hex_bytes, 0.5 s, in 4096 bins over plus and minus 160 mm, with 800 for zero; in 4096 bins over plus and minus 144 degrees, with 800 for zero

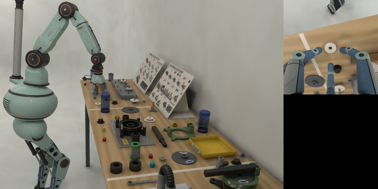R -264 578 1759, -1 100 0, 44 0 90, 53, tips 0 -34 147, 30 18 147, -30 17 146. Base. Camera 641, 2 30 95, 100 -5 0

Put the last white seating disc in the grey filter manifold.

7E47F3A25800800800A05800800800800800800800800800800800800
